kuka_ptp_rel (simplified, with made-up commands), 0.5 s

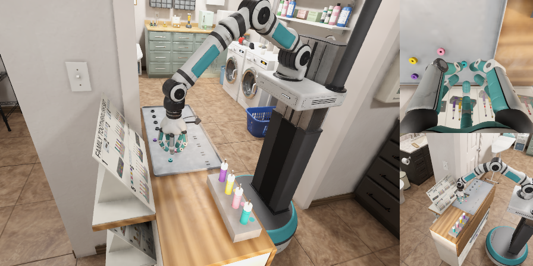R joints -11 56 78 0 46 -20, 683 126 80, 0 0 -100, 85 52 0, 33, tips 0 -24 147, 23 -7 147, 15 20 147, -15 20 147, -24 -8 147. Torso joints 814. Base. Camera 902 851 632, -35 -77 -53, -93 37 9

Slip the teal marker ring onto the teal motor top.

PTP_REL {A1 0.88, A2 3.20, A3 -2.38, A4 -0.01, A5 -0.84, A6 -0.86}
